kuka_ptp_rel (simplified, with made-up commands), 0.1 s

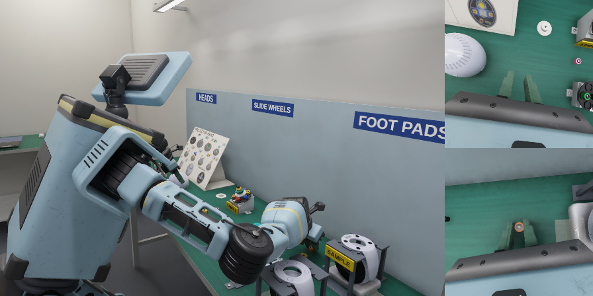R joints 73 57 -54 91 -126 58 26, 620 -396 21, 55 4 -84, 9 -100 1, 19. L joints 79 63 -62 136 -132 81 59, 452 247 94, 49 -8 -87, -16 -99 0, 23. Torso joints 409. Base. Camera -130 -927 578, 56 79 -24, 82 -57 1

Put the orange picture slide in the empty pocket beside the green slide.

R: PTP_REL {A1 0.39, A2 0.16, A3 0.17, A4 0.42, A5 0.22, A6 0.65, A7 0.07}
R: GRIP(13.2)
